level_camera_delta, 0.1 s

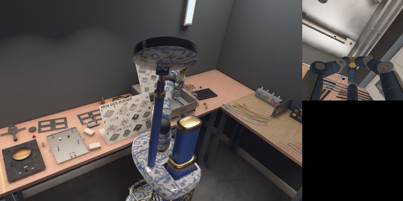R 320 1036 1734, -7 99 10, -55 -12 83, 10, tips 0 -13 147, 12 6 146, -11 6 147. Base. Camera 1202, 5 57 82, 100 -8 0

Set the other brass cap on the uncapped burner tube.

R499510500500500500490t500510495i490493494m511492494 B500500500
